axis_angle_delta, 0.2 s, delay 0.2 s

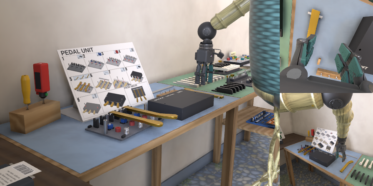R 639 -555 91, 0 1 -100, -1 100 1, 59. Camera -124 826 432, 62 -74 -26, -76 -65 0

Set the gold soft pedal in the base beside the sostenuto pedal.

position: 0.2 -5.6 -3.0; rotation: -0.39 0.58 -0.71 0.6
